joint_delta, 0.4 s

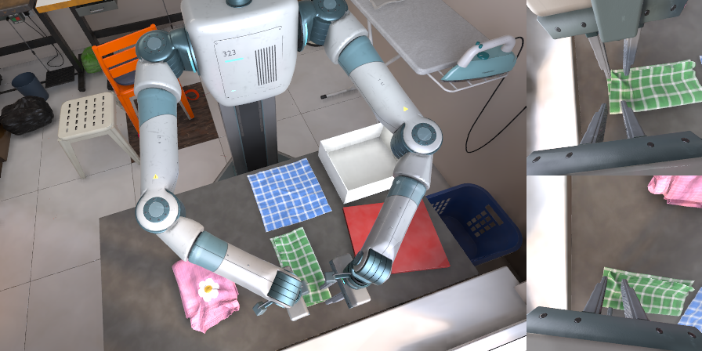R joints 73 15 -93 64 -92 70 -46, 692 -41 42, -6 19 -98, -100 -7 4, 32. L joints 73 18 -95 63 96 -62 -46, 708 46 43, -3 -32 -95, -100 -4 5, 32. Torso joints 720. Base. Camera 865 -131 1048, -53 9 -85, 27 96 -7

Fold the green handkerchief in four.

R485481500458500490498500 L491489487473515515473500 T498 B500500500
